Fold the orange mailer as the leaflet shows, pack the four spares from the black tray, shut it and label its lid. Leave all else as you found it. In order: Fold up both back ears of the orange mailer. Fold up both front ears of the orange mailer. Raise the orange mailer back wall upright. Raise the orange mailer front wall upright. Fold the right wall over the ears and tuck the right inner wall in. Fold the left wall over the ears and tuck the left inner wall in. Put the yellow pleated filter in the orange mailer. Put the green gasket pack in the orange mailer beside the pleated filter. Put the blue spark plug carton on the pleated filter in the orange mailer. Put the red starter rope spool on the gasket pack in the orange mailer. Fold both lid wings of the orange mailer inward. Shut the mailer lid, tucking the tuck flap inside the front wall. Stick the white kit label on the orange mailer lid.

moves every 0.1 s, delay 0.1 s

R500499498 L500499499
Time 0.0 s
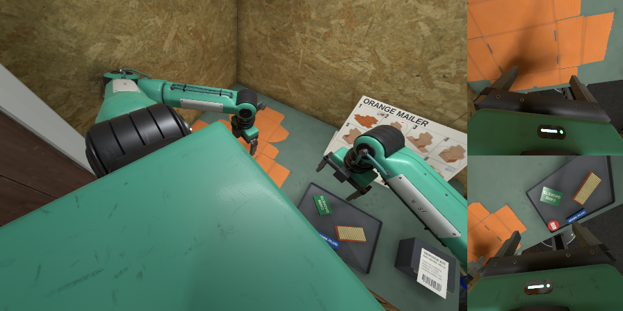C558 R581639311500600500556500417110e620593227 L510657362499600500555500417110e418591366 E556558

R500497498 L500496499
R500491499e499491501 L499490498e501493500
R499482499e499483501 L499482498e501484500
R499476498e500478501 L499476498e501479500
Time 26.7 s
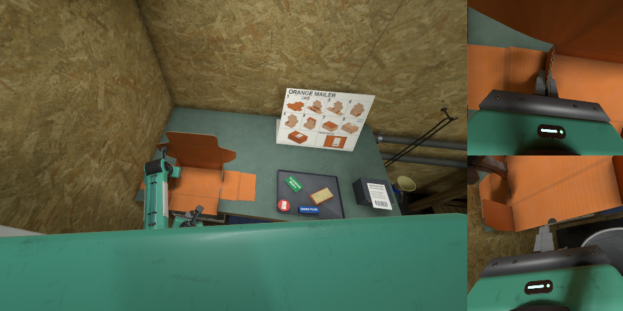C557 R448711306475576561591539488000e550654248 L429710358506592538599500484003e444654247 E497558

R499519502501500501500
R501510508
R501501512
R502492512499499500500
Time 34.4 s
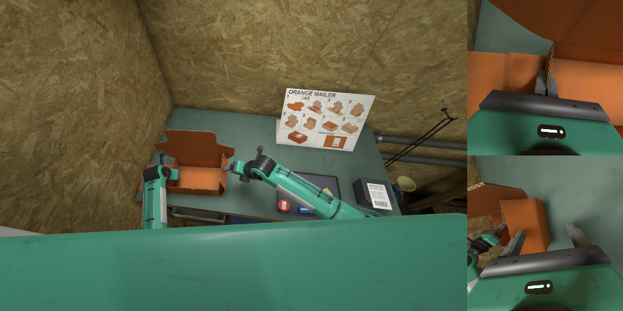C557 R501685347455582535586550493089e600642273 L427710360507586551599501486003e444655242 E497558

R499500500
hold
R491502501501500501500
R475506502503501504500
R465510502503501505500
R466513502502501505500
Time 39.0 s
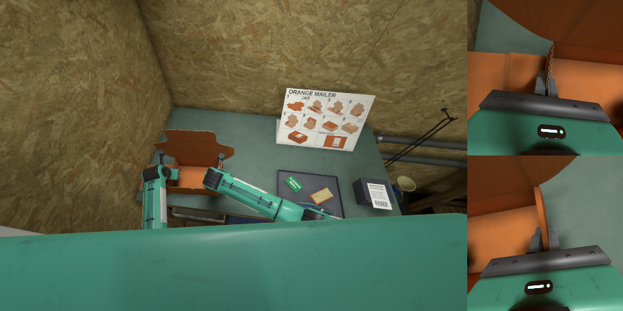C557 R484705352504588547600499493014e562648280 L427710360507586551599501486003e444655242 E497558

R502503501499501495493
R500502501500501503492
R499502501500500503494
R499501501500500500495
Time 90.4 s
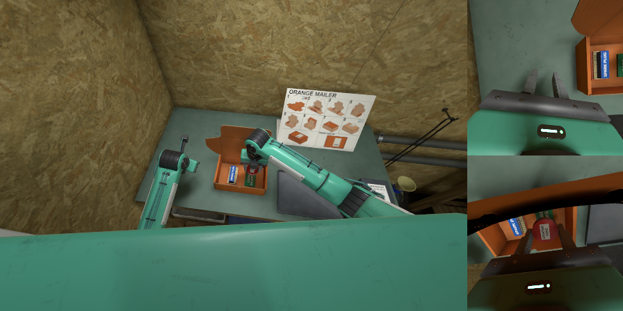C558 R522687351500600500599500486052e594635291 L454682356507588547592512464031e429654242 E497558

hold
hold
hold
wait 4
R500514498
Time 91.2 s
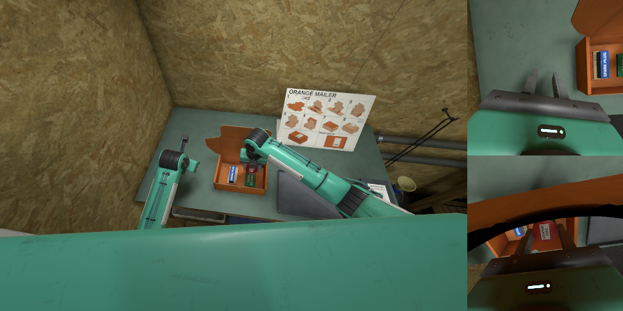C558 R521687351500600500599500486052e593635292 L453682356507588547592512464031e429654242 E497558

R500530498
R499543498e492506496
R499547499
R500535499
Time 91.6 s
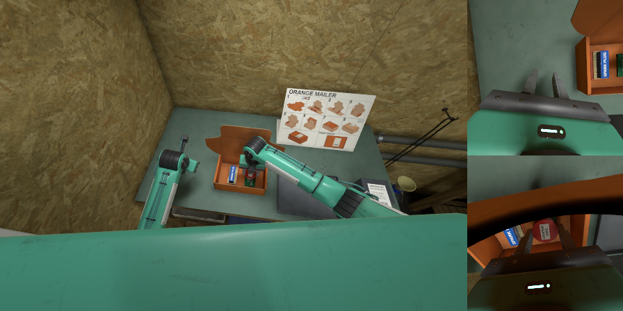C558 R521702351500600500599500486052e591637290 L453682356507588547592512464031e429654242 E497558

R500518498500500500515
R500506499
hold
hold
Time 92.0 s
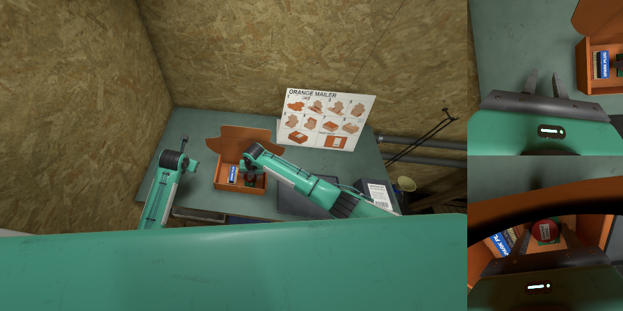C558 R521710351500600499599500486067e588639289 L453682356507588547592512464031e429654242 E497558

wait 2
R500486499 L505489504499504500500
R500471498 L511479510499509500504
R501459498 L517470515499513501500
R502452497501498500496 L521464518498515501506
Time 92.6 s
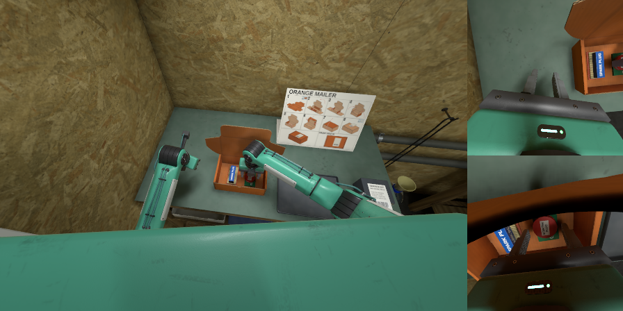C558 R521704351500600500599500486067e590638290 L456678358510589545590512458032e428654246 E497558

R510450499502490501500 L521460519497516500500
R519454500503481503493e532481508 L521462518497517500500
R526463500504475504500 L518468517497520501500
R529470501505472505495 L516475515497523501500
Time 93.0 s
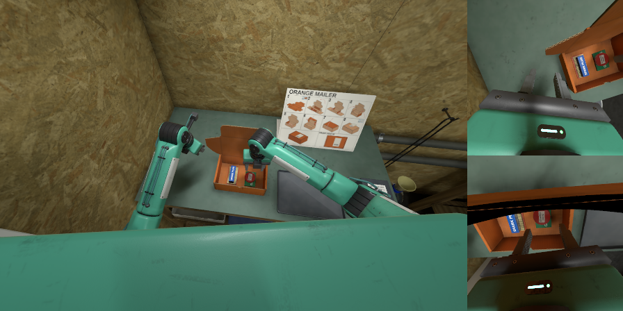C558 R525683351498600503600502501058e600632291 L465662366519590539577511437038e428650264 E497558

R530473501505470505500 L511484512497527500500
R529473502505470504495 L506492508496529500500e490484531
R528473501505471504500 L503496507496529501500e491483530
R528474501506471505495 L502498507496529501500e492482530
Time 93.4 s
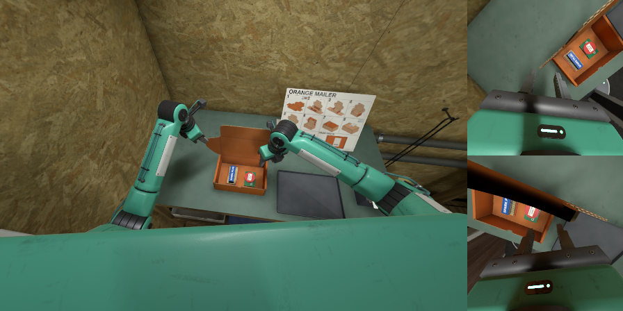C558 R538671352488599508590507544048e617622290 L470655372530592524547507412038e423643280 E497558

R529474501506470505500 L501498507496530501500
R528474503505470505500 L502498506496530500500
R522478509505470505500 L501498505497525500500
R514484516505471505500 L499499503498519500500
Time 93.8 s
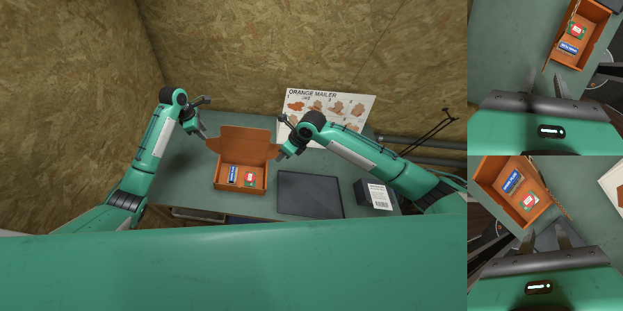C558 R550660353477597509561507579043e632610286 L471655375535594502503501400038e420635292 E497558

R506489522505474504500 L498499501499510500500
R500494524505477503497
R497497519504483503500 L499499498500500500500
R498498513502489502500
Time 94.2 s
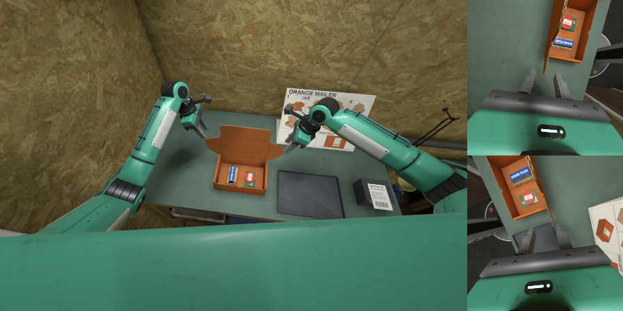C558 R554655361468595506526503597043e634605289 L471655376534594494486499401038e419631297 E497558

R499499507501494501500
R499499502501497500500
R499499500
hold
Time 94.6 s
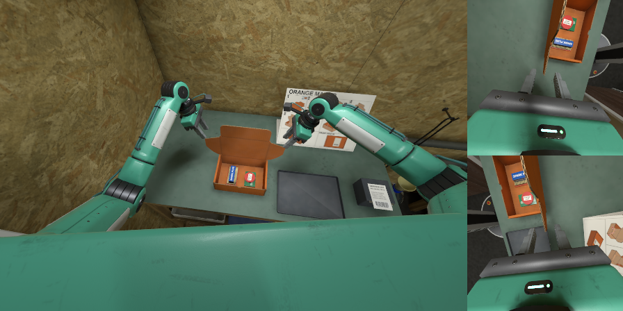C558 R554655366466594504514501599040e632605291 L471655376534594494486499401038e419631297 E497558

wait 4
L499499499
R498499499
hold
hold
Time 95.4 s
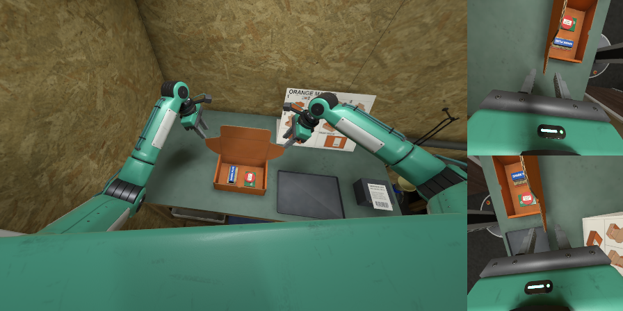C558 R554655366466594504514501599040e632605291 L471655376534594494486499401038e419631297 E497558

hold
R493511498501500500492 L504512497501500500494
R488523497501500500486 L508524496501500500488
R488525497 L508526496
R491520499500500500488 L506519498501500500488
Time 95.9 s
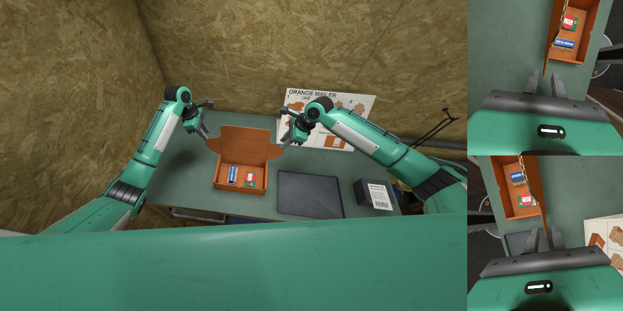C558 R551660366466594505514500599026e630608291 L473660376534594495486500401026e420633295 E497558

R494512499 L504512498
R497505499 L502506498
R498501499 L500501499500500500500
hold
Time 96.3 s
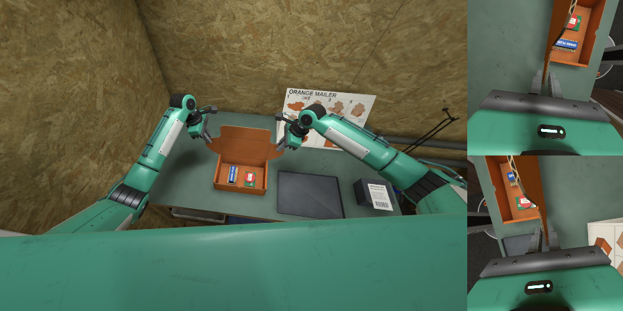C558 R549666366466594504514501599014e628611291 L475667375534594495485500401014e421634293 E497558

L499499499
R499499499501500500486 L499499499500500500486
L499499499
hold
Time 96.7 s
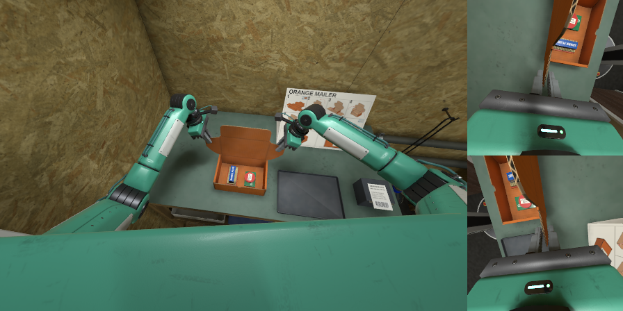C558 R549666366466594505514500599004e627611291 L475667375534594495485500401003e421634294 E497558

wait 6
L499498499
hold
hold
hold
R499499496500507499500 L499499496500493500500
R498499493500515499500 L499499493500485500500
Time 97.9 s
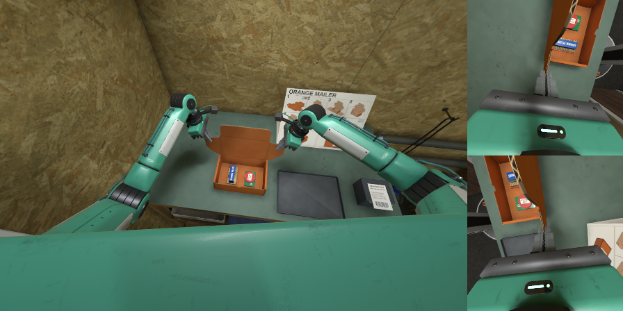C558 R549666366466594505514500599002e628611291 L475667375534594495485500401002e421634294 E497558

R496499490500522499500 L500499490500478500500
R495499489500527499500 L501499488500474500500e510516477
R494499490500528500500 L503499488500472500500
R493499491500529500500 L504499488500471500500
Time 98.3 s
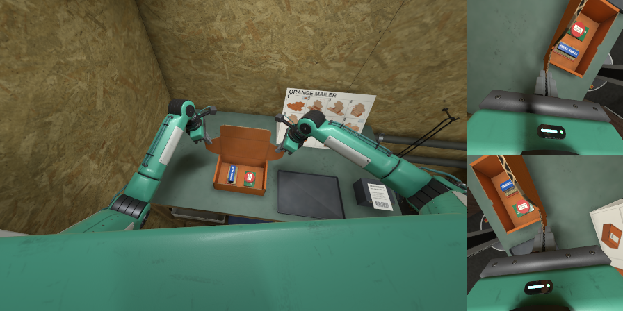C558 R548666363469594515544500590002e629613287 L475667372534594505515500401002e423640286 E497558

R491499492500529500500 L505500489500472500500
R490500492500528500500 L505500490499472500500
R489500493500528500500 L506500491499472499500
R489499494500528500500 L507500491500472499500
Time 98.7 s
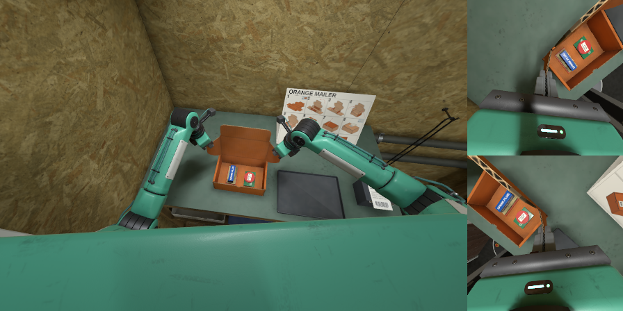C558 R545666359478594527577500563002e627618283 L477666368528594519556500417002e429646276 E497558

R489499494500528500500 L508500491500472499500e528508482
R489499494501528500500 L509500491501472499500
R488500495502528500500 L510501491502472499500
R487501495503528500500 L509502491503472498500
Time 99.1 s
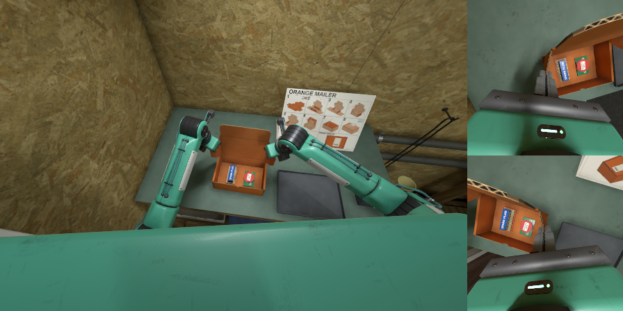C558 R541666357491594534597500525002e619626282 L480667365518594530585500448002e440650267 E497558

R487502493506527501500e475519496 L509503490505474497500
R488505491509524501500 L507506488508476497500
R490509486515516500500 L504510484514483496500
R492513481521509498500 L500515480520491496500
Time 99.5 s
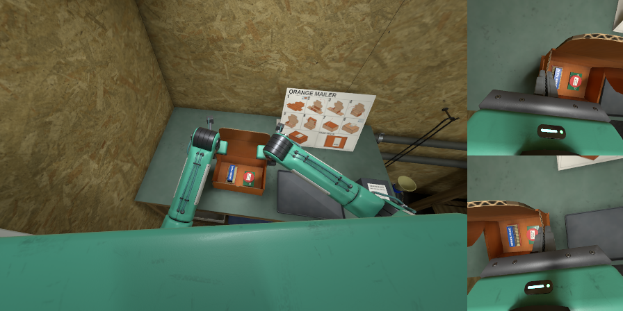C558 R537668355506590543599500485002e608635279 L484668361506590543599500486002e450652256 E497558

R494517479523503497500 L498518479523497496500
R496518481524501497500 L497519481524499496500
R497520483524500497500e504506470 L497520483525500497500
R497521485524500497500e500506473 L497521485525500497500
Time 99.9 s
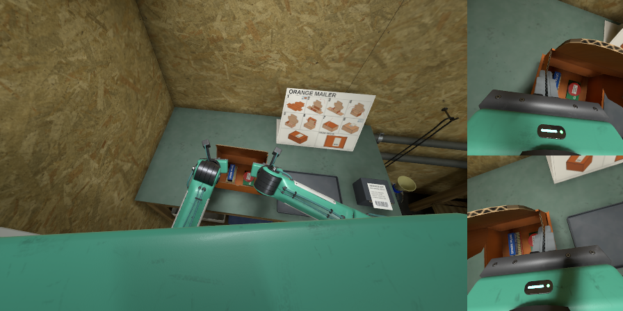C558 R534674348514570570597504477002e609640266 L483674354508570571600496494002e445655231 E497558

R498522487524500497500e496507476 L497521488525500497500
R498522488524499496500e493507481 L498521489524500497500
R499516491516498497500 L499514492516501499500
R500507496506497497500 L500505496506501502500
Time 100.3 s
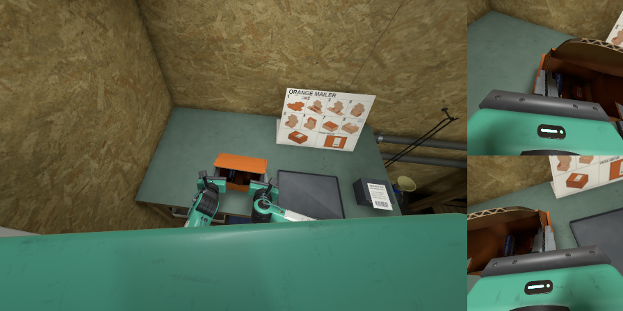C558 R534683343517539591598506480002e608643256 L483683349511538592599493491002e447651211 E497558

R501495502494497498500 L499493504494502504500
R501487505485497499500 L498485507485503506500
R500486505485497499500 L497484506486503505500
R500490502490498500500 L499489503491502503500
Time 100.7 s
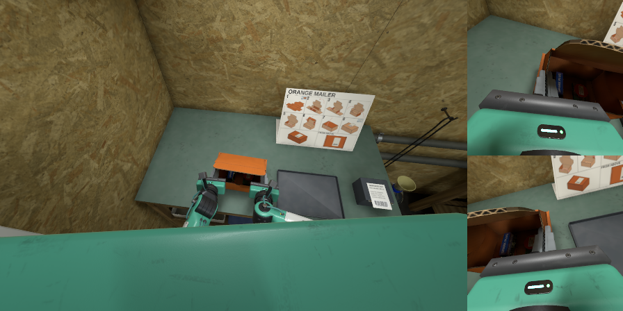C558 R534682343514544589599502483002e609642257 L482682350512544589599498488002e438653216 E497558

R502493499494499500500 L501492500495501502500
R501496498 L501495498498501501500e494501507
Le496501505
R499499499500499500500
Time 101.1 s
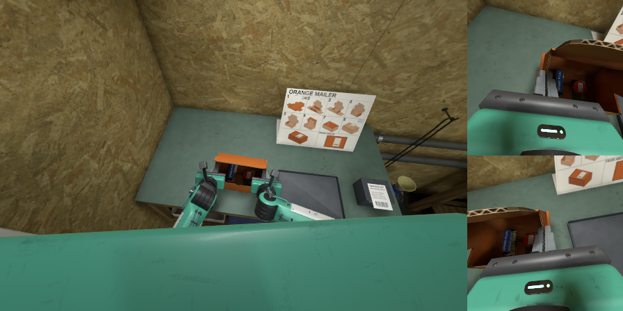C558 R535679343513553584599500485002e611640258 L482679350513553584599500485002e432654221 E497558

hold
hold
R499499499 L500498500
hold
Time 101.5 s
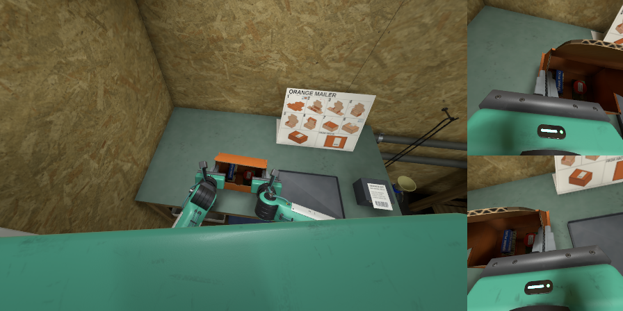C558 R535679343513553584599500485002e612640258 L482679350513553584599500485002e432654221 E497558

L500498500
R499499499
L500499500
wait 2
R499499499500500500528 L500498499500499500528
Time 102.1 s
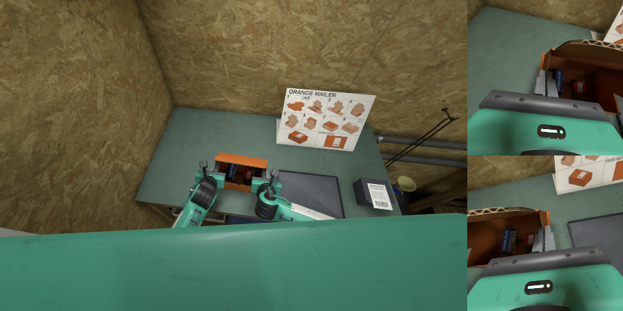C558 R535679344513553584599500485002e611640258 L482679350513553584599500485002e432654222 E497558

hold
hold
hold
R499498497 L499499498
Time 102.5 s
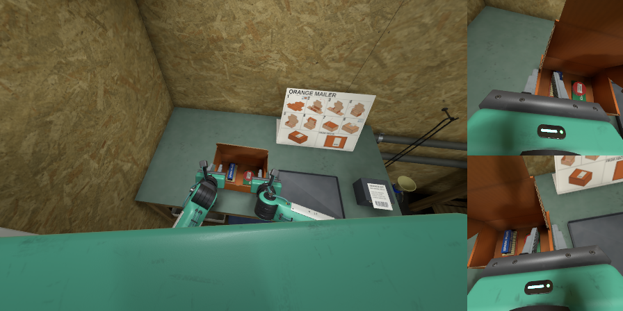C558 R535679344513553584599500485030e611640258 L482679350512553584599500486030e433654222 E497558

R498494491e503498499 L498495491
R498489482499500501500e505497496 L498488482
R499487474494500503500 L503480473500500500497
R502490470487500506493 L511474470499500500491
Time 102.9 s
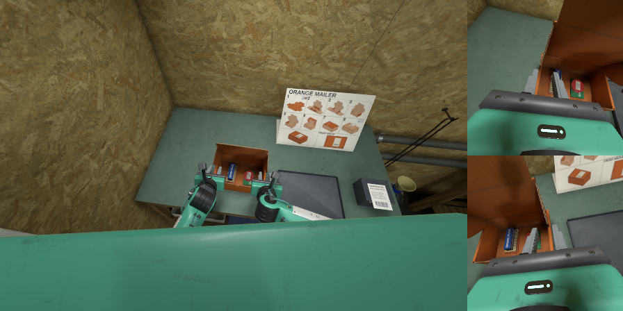C558 R534676338512555583599501485030e612640257 L482676345512553584599500486030e432653218 E497558

R506498475479500510500 L526469474496501499500
R509505483474500512490e519486506 L540467480495501499494
R510508487472499513500 L545466484494500499500
R510508487471499513496 L546465484494500498494e545497504
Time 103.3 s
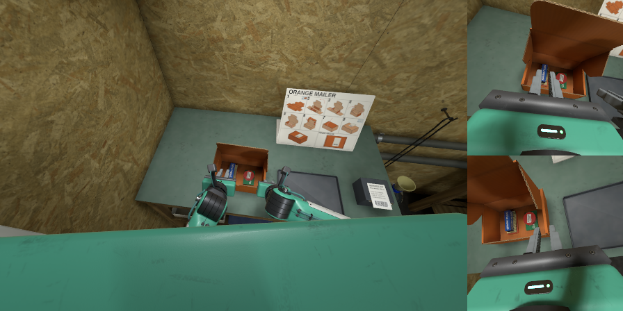C558 R537676330501579561598511484019e619636256 L495662335514558580599498485015e440652213 E497558

R509507486471499514500 L545464486494500498500e539498514
R506504486474500514500 L540464490494500498500e522503532
R503501491484500509500 L523477495496501499500e496507539
Le477508536
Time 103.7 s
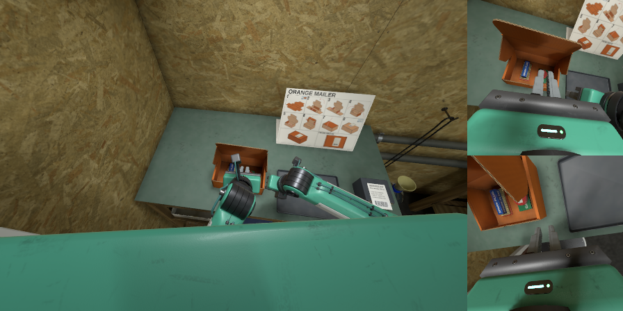C558 R540679324483595527595523478015e626629260 L512647330515564575599494486008e455652219 E497558

L498500500e471507532
Le472504531
R500501497497500503495 L501495503499500499492e481502534
R503504495490499512500 L506482519496500499500e507499541
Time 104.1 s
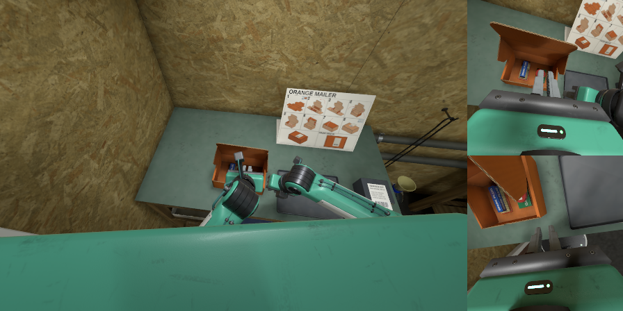C558 R540679323481595524594524478013e628628260 L513647330515565574599494485008e445655233 E497558

R505506495485499521500 L510474531495500499500e527495544
R504506499488500527500 L509479526496500499500
R501505504496501530497 L503489513
R497503507504502530500 L498494503
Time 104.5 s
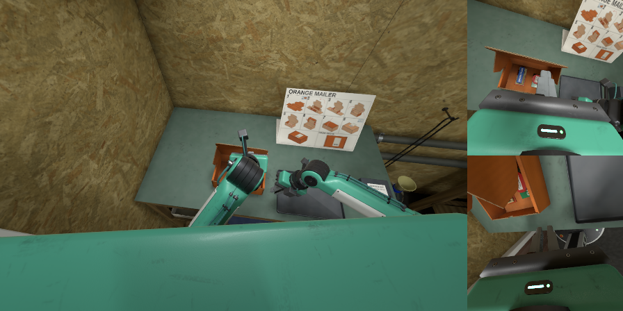C558 R541682322451587508583549473004e634621256 L516639340516569570599492486000e450653248 E497558

R495502510509503529495
R495502513512504528500e493511474
R497502516513505527500e480524469
R498502514512505525500
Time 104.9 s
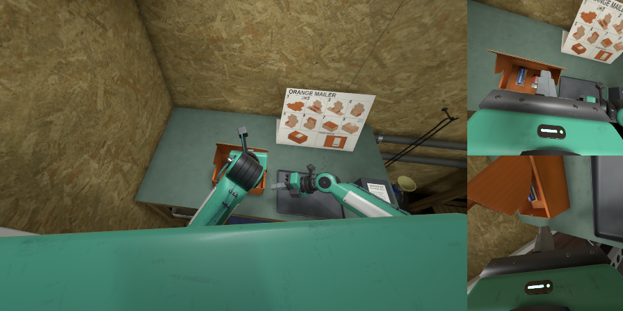C558 R541683329420557521553582479000e637621247 L516638341516569571599492486000e452653250 E497558

R498500511511505521500
R498499507508504514500
R498499503506502509500
R498498501503501505500 L499499499
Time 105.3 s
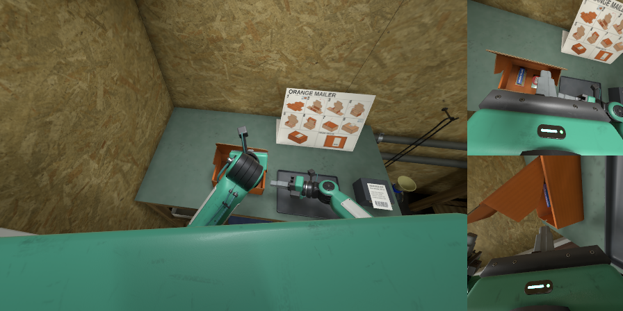C558 R541684333410530533528595489000e624633235 L516638341516569571599492486000e452653250 E497558

R498499500501500502500
R499499500
hold
hold
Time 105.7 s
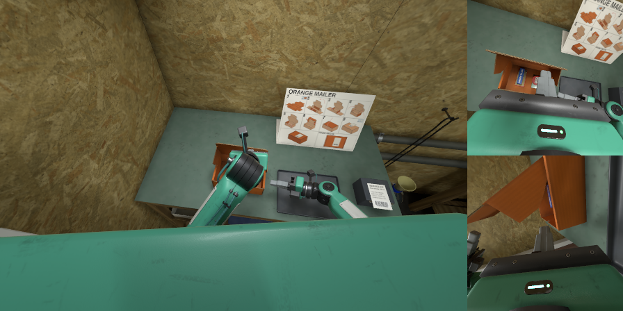C558 R541684334409526533524597491000e621635234 L516638341516569571599492486000e452653250 E497558

hold
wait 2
L498501498
L497501498
hold
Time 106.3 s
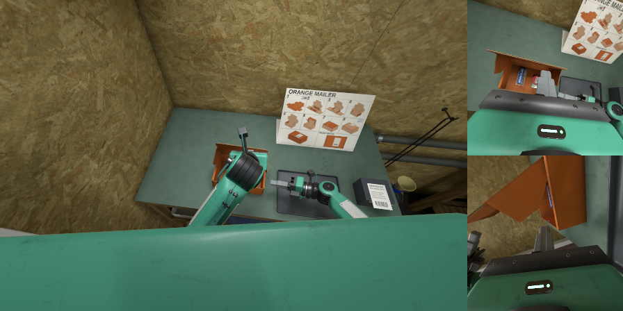C558 R541684334409526533525596491000e621635234 L516638341516569571599492486000e452653250 E497558

hold
R498500500 L499499500
R493502502500501500500 L500498508499501500500
R487505505500502500500 L500496517498502500500
R482508508501502500500 L500496525498502500500
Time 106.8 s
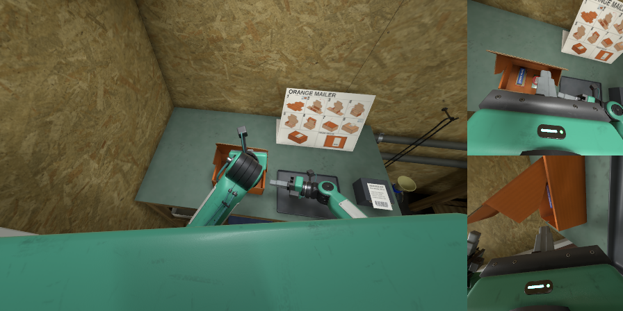C558 R539684334410526534524597490000e620636235 L516638343516569570599492485000e452653251 E497558

R478510509501502500500 L501497529498502500500
R478511508 L500508524497502500500
R481510507500501500500 L500519513496502500500
R488508503 L498521496497501500500
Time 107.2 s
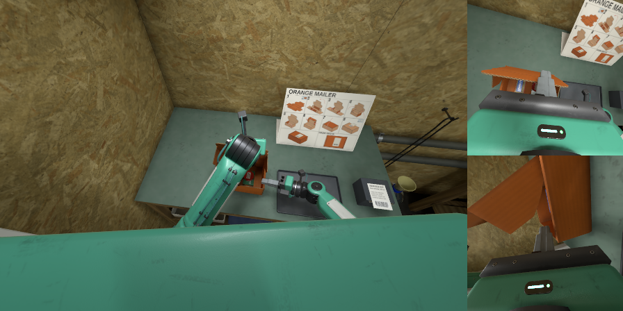C558 R531689338411526536524597491000e613641237 L517639354518572567598491483000e454650260 E497558

R495505500 L496518482498500501500
R499503499 L495516475498500501500
R499504499 L495515475
R499505499 L495514478498500500500e489505482
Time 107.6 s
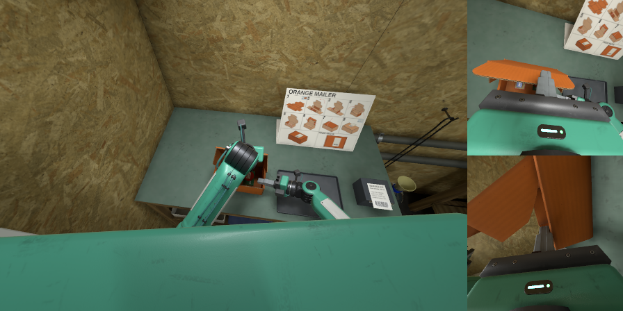C558 R528691340411525537524597491000e610643239 L516647350518575564598492482000e452652255 E497558

R499505499 L496513481
R499506500 L497509487
L498506492
L498503496
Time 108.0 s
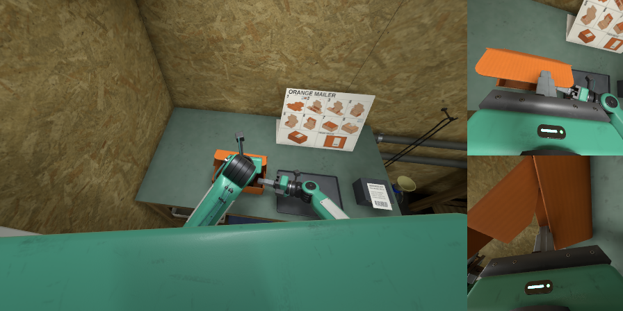C558 R529692340411525537523597491000e609643240 L515652342518576563598491482000e448654248 E497558

hold
hold
hold
R501501498 L497491502
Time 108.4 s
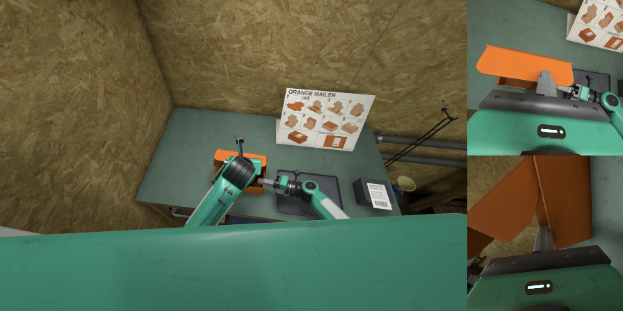C558 R528692340411525537523597490000e609643240 L514652342518576563598491482000e448654248 E497558

R504497496 L495481506499500500500
R515492492 L487477510497501498500
R525488489500500499500e523486491 L477478510494502496500
R524484493498498494500e532479502 L464486510491503494500
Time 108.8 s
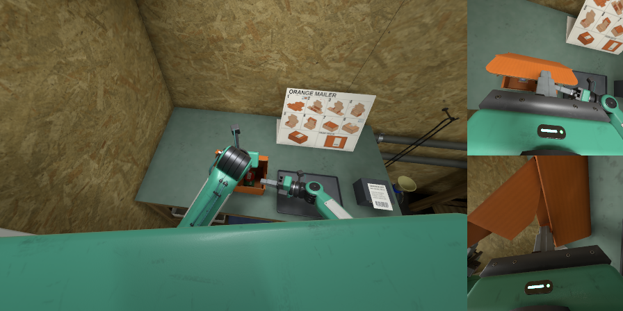C558 R533689338411526537524597490000e612641237 L510645344520578560598489482000e449653251 E497558

R518481501497496489500e537474518 L454494512488504491500
R510480511496494484500e539469536 L448498514486505490500
R504481517494493480500e534466548 L448499514486505490500
R503480519494493478500 L449501513486505490500
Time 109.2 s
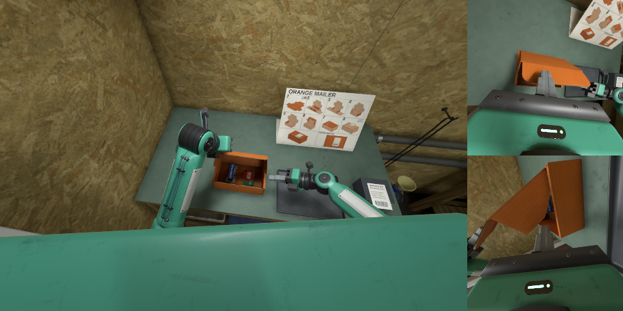C558 R540682340415544529542590487000e627630244 L491643351534584543594473479000e443652259 E497558

R504479517494493478500 L454505511486505490500
R505479516494493478500 L467516509486504490500
R505479516494494479500 L481529508486504490500
R504486512496496486500 L493537507487504491500
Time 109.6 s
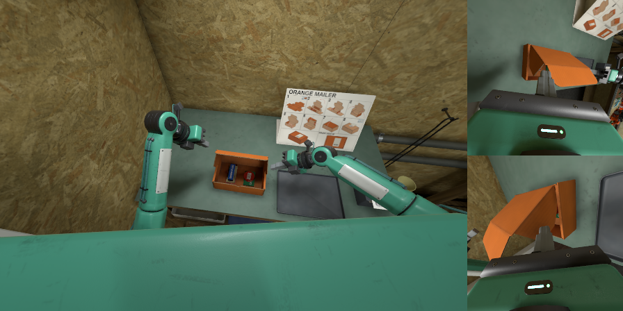C558 R542673348432572516570570486000e636618264 L475648356549584521587454480000e435650265 E497558

R502492506498498493500 L499539506489504492500
R500497501499499497500 L502536505491503494500
L501530504493503495500
L500521502495502496500
